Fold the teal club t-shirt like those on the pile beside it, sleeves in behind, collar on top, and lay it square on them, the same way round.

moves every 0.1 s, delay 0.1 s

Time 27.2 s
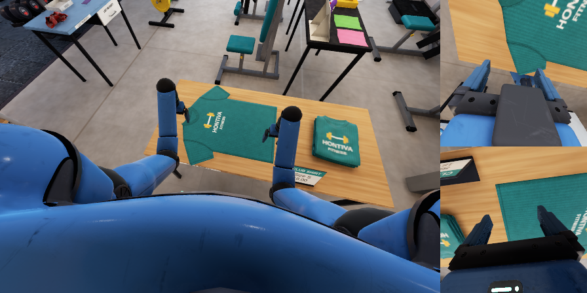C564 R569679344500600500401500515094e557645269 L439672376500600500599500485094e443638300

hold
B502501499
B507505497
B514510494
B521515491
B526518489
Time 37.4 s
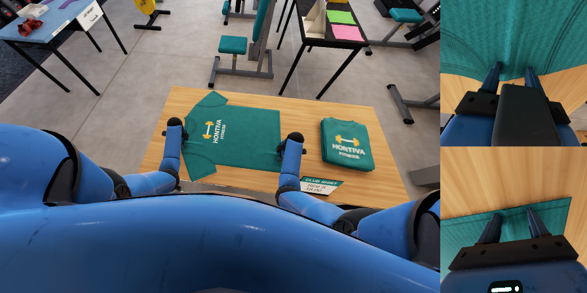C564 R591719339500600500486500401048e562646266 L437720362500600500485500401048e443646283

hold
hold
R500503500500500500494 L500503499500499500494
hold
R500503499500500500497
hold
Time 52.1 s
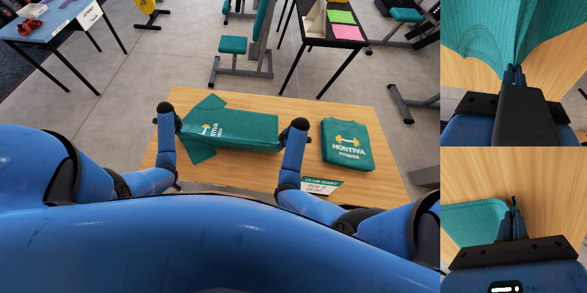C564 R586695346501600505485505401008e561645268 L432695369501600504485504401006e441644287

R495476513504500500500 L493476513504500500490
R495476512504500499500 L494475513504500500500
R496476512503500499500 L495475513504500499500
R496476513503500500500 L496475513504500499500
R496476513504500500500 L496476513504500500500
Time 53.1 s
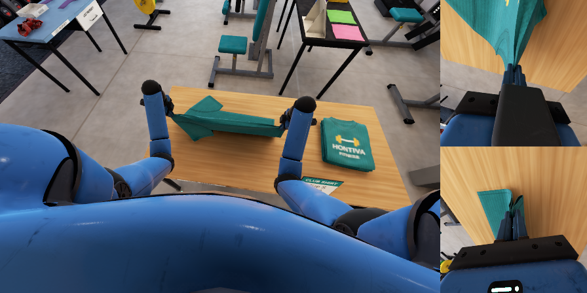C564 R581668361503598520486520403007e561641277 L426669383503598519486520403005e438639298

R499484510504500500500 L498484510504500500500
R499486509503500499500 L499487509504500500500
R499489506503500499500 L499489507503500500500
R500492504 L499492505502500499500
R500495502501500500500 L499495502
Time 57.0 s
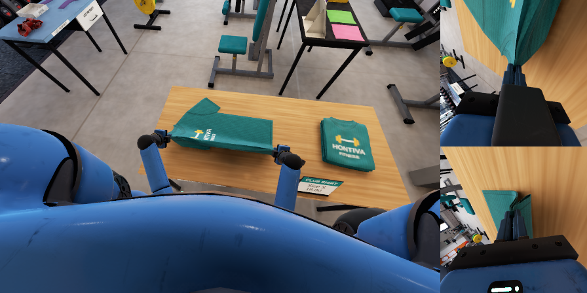C564 R576691336509579561489562422007e547649224 L421691358509579561488562422005e448650250

R497518481503500500500 L497518481502500500500
R497518481502501500500 L497517482502500500500
R498517482502501499500 L498510489
R499510488 L500503496501500500500
hold
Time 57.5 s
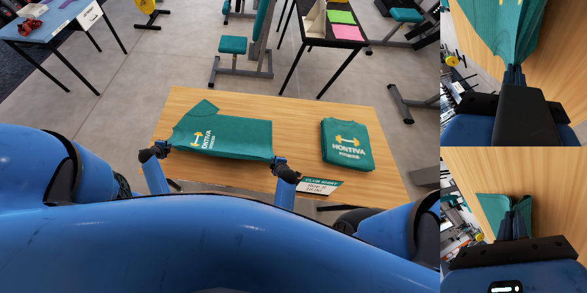C564 R575701326510576565489565425007e543646213 L420699349509577564489564424005e452649242

R500500500
hold
hold
hold
hold
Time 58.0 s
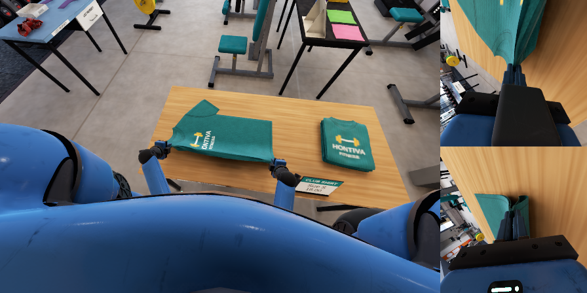C564 R574702324510576565489565425007e542645211 L420700349509576564488565425005e452649242

L499499500
L499499500
hold
hold
hold
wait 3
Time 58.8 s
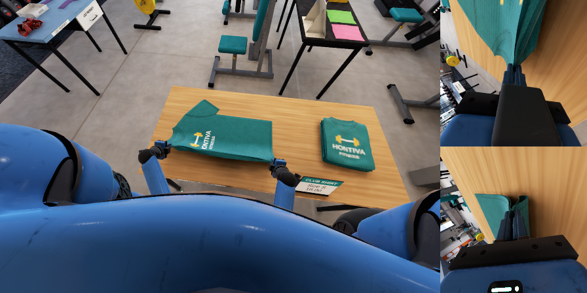C564 R574702324510576565489565425007e542645212 L420699349509576564489565425005e452649242

R500501497496500501500 L500501497497500500500
R499502494491499502500 L499503494494500500500
R498504492487499502500 L498505491491500501500
R498506489485500502500 L498507488488499502500
R499506486484500502500 L498509485486500502500
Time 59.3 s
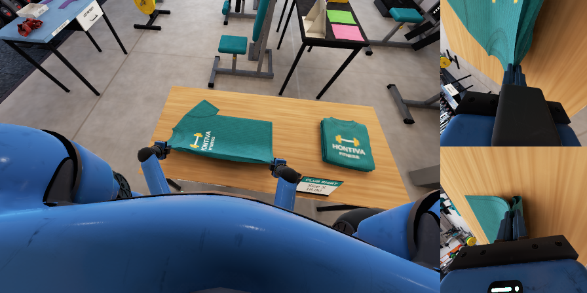C564 R574703322507585553488553416007e543646214 L419701346508583555488556418005e452649243

R499507485485500502500 L498510484486500502500
R498509486487500502500 L497511484487500502500
R498511486489500502495 L497511484488500502500
R498511486491500501500 L498512484489500501500
R498511487493500501500 L499513485490500501500
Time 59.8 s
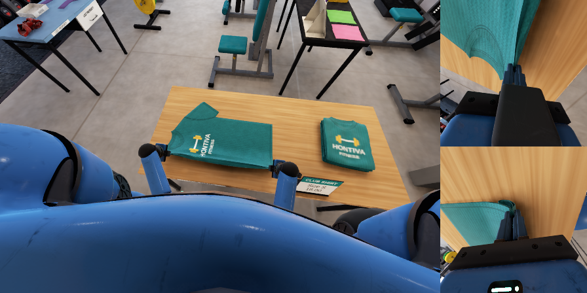C564 R573708314504595531486531406007e545648220 L418707338505594534487535407005e450650246

R498511487493500501500 L498512485491500501500
R498511486493500501500 L497512485492500501500
R498510487495500501500 L498511486494500501500
R499509489496500501500 L498510488495500501500
R499507492496500500500 L499508490496500501500
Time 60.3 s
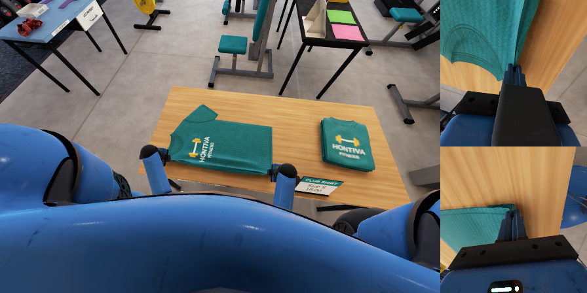C564 R572714307502598520486520403005e545648219 L417714330504598521486521403005e449650246

R499505494 L499505493497500501500
R500502497499500500500
L500501499
hold
hold
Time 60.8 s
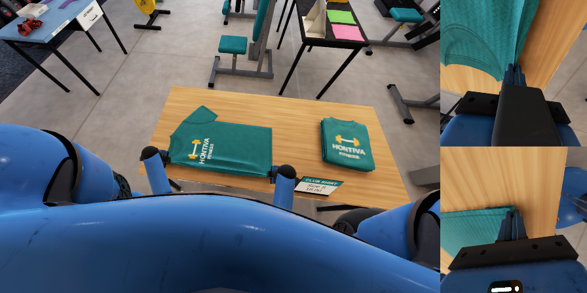C564 R571716305502598517486517403005e545648219 L416716328503598517486518403005e450650246

hold
R500500499499500500510 L500499499499500500510
R500500498498500500517 L499499498498500500517
R499499497497500501500 L499499497497500501500
R499499496496500501527 L499499497496500501527
R500499496496500500500 L499499497496500500500
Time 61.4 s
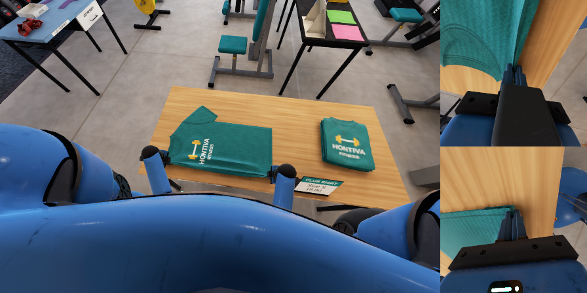C564 R571716304501599514486514402011e546648220 L416716327502599514486514402014e449650246

R500498496496500500522 L499498497497500500519
R499497497 L500497496497500501500
R499497497498500501505 L500496497497500501505
R500495497497500501500 L500494497498500500500
R500491498 L500492498498500500500
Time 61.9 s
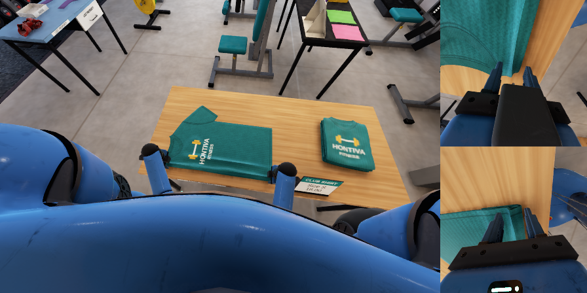C564 R571714302501600509486509401045e546648221 L416714325501600508486508401046e449650248

R500488501498500500500 L500489500
R500486503499500500505 L500486503499500500504
R501482506499500500500 L501482506499500500500
R502480508 L502480509498500500500
R503482515498500500500 L502482515
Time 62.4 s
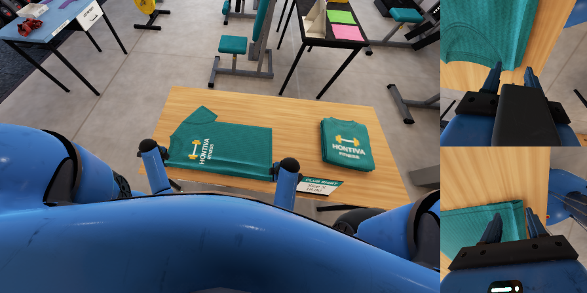C564 R571708303501600506486506401050e547649223 L416708326501600506486506401050e448650249

R503485522498500500504 L503485522498500500504
R504488530498500501500 L505488530
R505491536498500501500 L505491537498500500500
R506493540498500500500 L505493539498500500500
R506496539498500500504 L506496539498500500504
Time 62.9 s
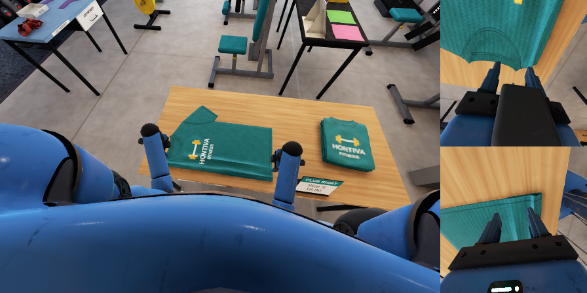C564 R574700319500600503486503401054e552650238 L418699342501600502486502401054e443650263

R505499538 L506499538
R505501537 L506501537
R505502536500500500500 L506502536500501500500
R505503536 L505503536
R505505536500500500500 L505504536500500500500
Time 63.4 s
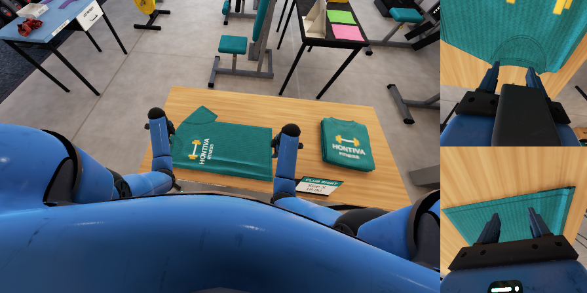C564 R576700340500600500486500401058e557648260 L422700362501600500485500401058e439646283

R505506535500500500503 L505506535500500500503
R505508533500500500500 L506509533
R505511530 L505511530
R504512526 L504511526
R503511521 L503511521
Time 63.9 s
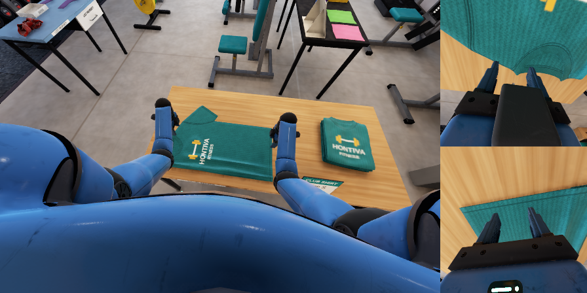C564 R579705358500600499486499401060e561641279 L424705380501600499485500401061e437637301

R502509516 L502510516
R502507511 L502507511
R501504506 L501503506
hold
hold
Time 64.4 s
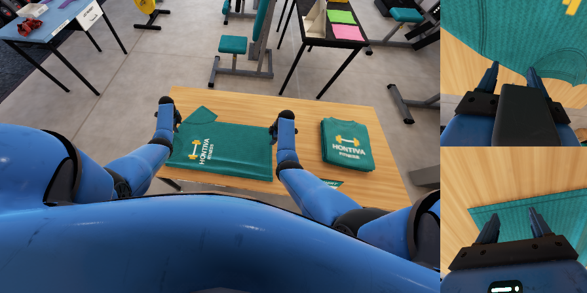C564 R580709364500600500486500401061e563635288 L426709387501600500485500401061e437631310

hold
hold
hold
R500502500 L500502500
R500505500 L500505500
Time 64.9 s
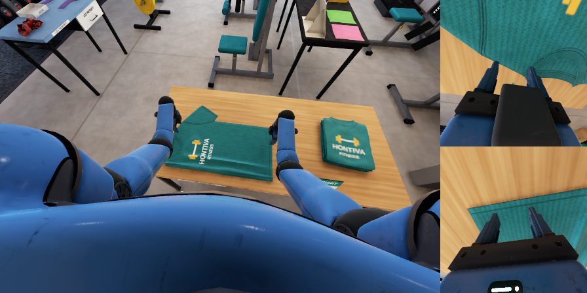C564 R580709364500600500486500401061e563635288 L426709387501600500485500401061e437631310

R500509500 L500509500
R500511501 L500511500
R499512501 L500512501
R499512500 L500512501
R500512500 L500512500
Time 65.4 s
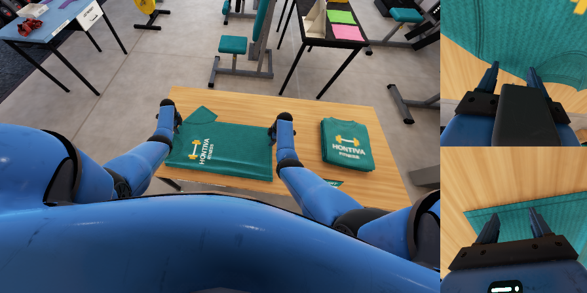C564 R580715365500600500486500401061e563634289 L425715387501600500485500401061e436629313

R500511500 L500512500
R500509500 L500509500
R500507500 L500506500
R500504500500500500497 L500504500
R500503500500500500496 L500502500500500500497
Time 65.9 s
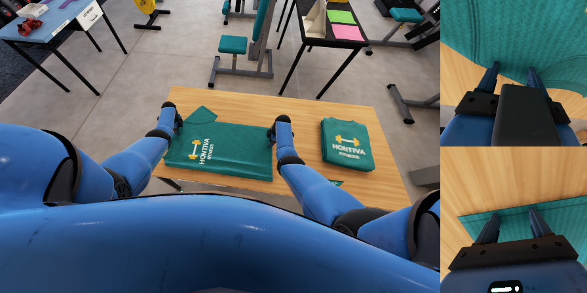C564 R580719365500600500486500401061e564632292 L426720388501600500485500401061e436626316

R500503500500500500509 L500502500500500500496
L500502500500500500509
hold
hold
R500503500500500500497 L500502500500500500497
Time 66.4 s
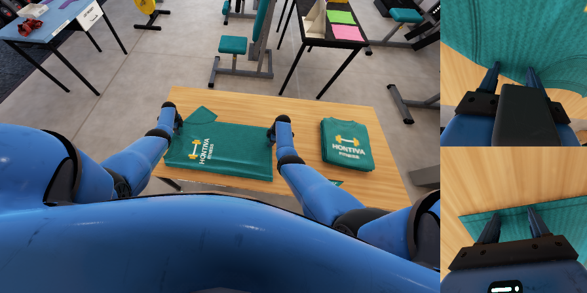C564 R580719365500600500486500401058e564632293 L426720388501600500485500401057e436625317

hold
hold
hold
L500502500500500500505
hold
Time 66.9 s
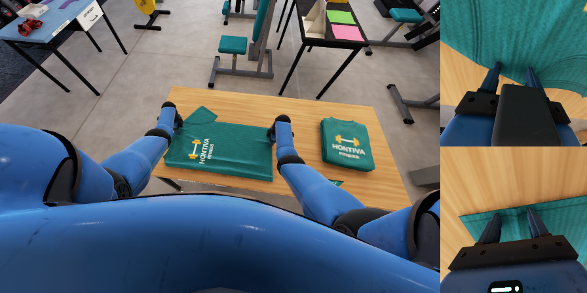C564 R580719366500600500486500401054e564632293 L426720388501600500485500401054e436625318

hold
R499503499500500500496 L500502500500500501496
hold
hold
hold
R500503499500500501495 L500502499500500500495
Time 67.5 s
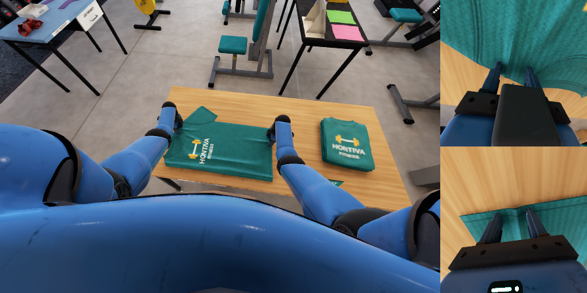C564 R580719365500600500486500401050e564632293 L425720388500600500485500401050e436625318

hold
hold
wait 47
R500503499499500500495 L500502500500500500495
hold
hold
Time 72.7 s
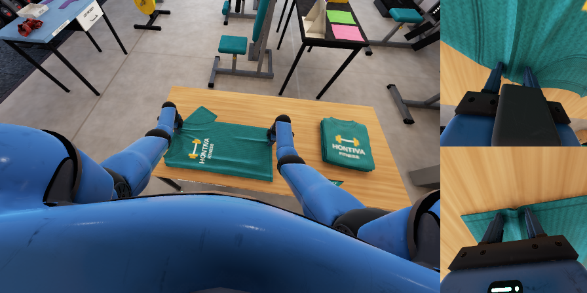C564 R580719365499600500486500401045e564632293 L425720388500600500485500401045e436625317

R500503499500500500500
R500503499500500500497
hold
hold
hold
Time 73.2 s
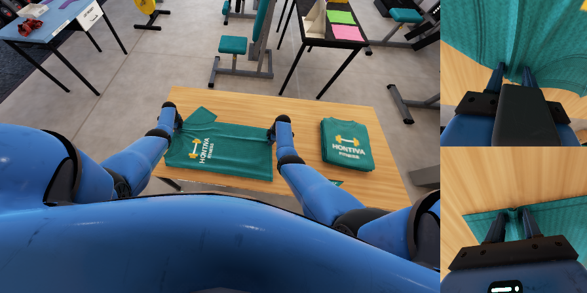C564 R580719365500600500486500401038e564632293 L425720388500600500485500401041e436625317

hold
hold
R500503499500500500503
hold
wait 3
R500503499499500500497
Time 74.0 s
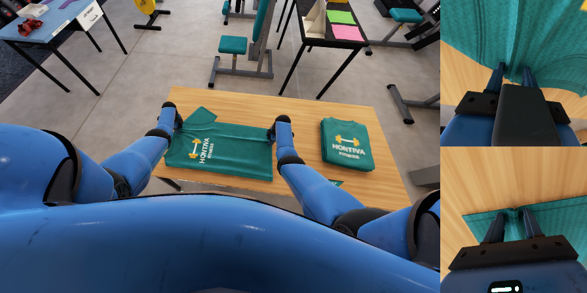C564 R580719365500600500486500401040e564632293 L425720388500600500485500401041e436625317

hold
R500503499500500500500
R500503499500500500496
R500503499500500500510
R500503499500500500503
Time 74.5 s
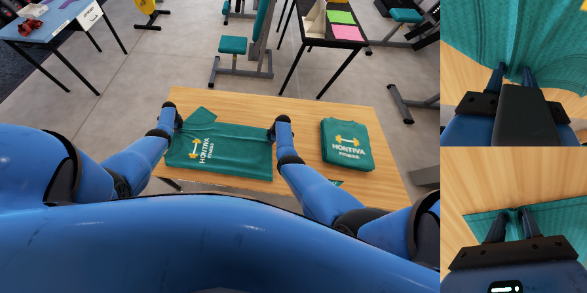C564 R580719365500600500486500401037e564632293 L425720388500600500485500401041e436625317

hold
hold
hold
hold
hold
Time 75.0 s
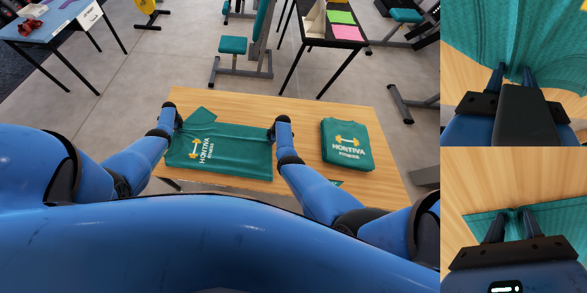C564 R580719365500600500486500401040e564632293 L425720388500600500485500401041e436625317

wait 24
R500503500500500500495 L500503500500500500495
hold
hold
L500503499500499500497
hold
hold
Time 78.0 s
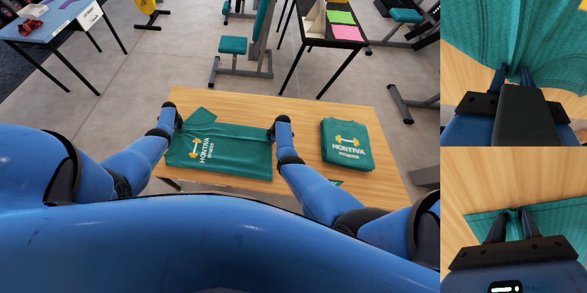C564 R580719366500600501486501401035e564632293 L425720388500600500486500401033e436625318

hold
R499503499499500500495 L500503500499500500497
hold
L500503500500500500500
hold
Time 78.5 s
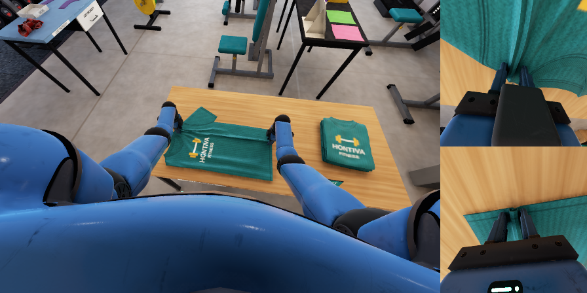C564 R580719366500600500486500401030e564632293 L425720388500600500486500401030e436624319

hold
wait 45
R500503499500500501495 L500503499500500500495
hold
hold
hold
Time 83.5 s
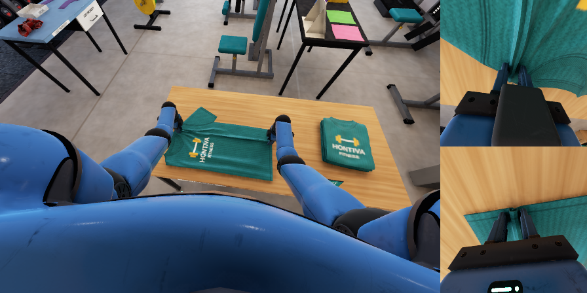C564 R580719365500600500486500401030e564632293 L425720388500600500486500401025e436625318

hold
R500503500500500500497
hold
hold
R500504499499500500497 L500503500500500500495
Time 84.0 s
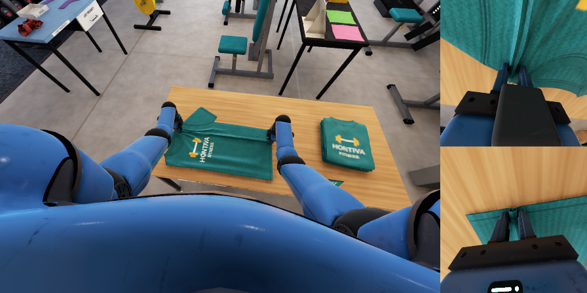C564 R580719366500600500486500401023e564632293 L425720388500600500486500401025e436625318

hold
hold
R500503499500500500500
hold
hold
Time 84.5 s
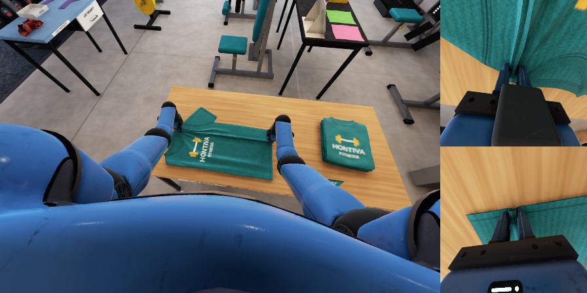C564 R580719365500600500486500401020e564632293 L425720388501600500486500401020e436625318

R500504500500500500495 L500503499500500500495
hold
L500503499500500500497
hold
hold
